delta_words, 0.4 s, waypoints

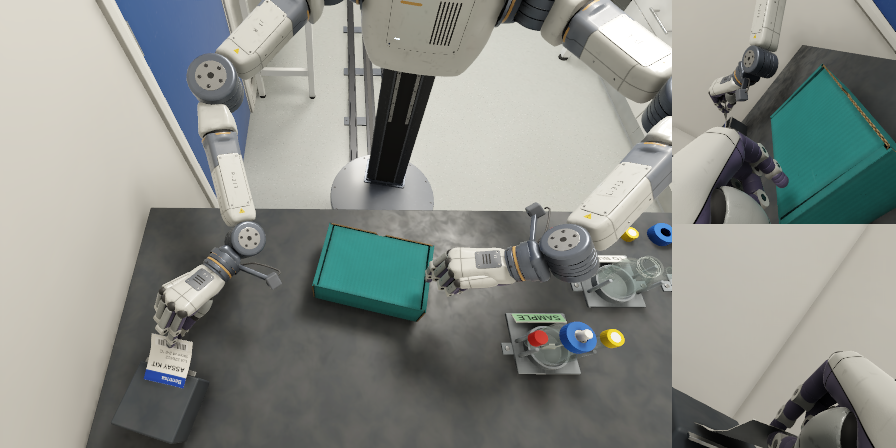R -286 697 125, -48 56 -67, -32 -83 -46, 0, tips 14 41 123, 18 50 125, 6 44 69, -10 40 61, -21 40 55. L 222 691 236, -26 96 -13, 95 24 -19, 28, tips 15 -17 124, 15 -77 126, 6 -44 74, -10 -40 66, -21 -39 59. Base. Camera 1638, 1 89 46, 100 -1 0

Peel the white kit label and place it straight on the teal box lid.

R right 46 up 25 away 26 ccw 1t503518492i503481491m500500496r500501496l500501497 L right 0 open 1t500500500i500500500m500500500r500500500l500500500 B500500500
